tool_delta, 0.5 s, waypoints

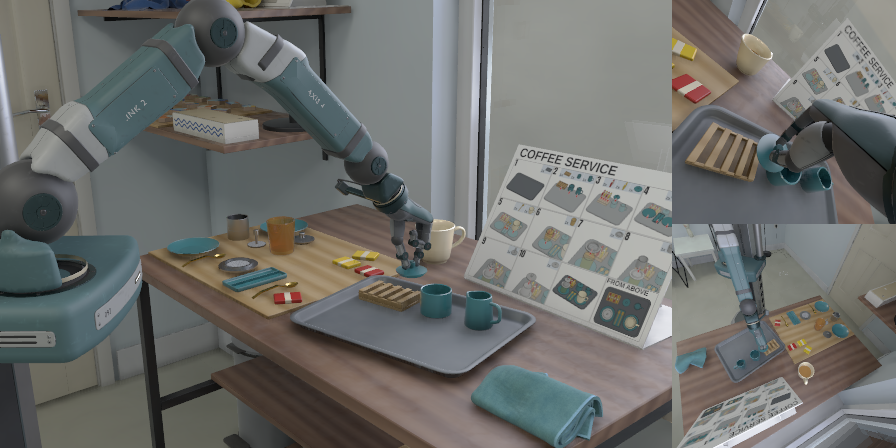R 129 492 1363, 0 100 0, 83 0 56, 2, tips 15 35 124, 16 58 125, 7 45 63. Base. Camera 586, -1 29 96, 100 2 0

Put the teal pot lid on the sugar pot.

R445510499500499509498t502511497i501490497m500500500 B500500500
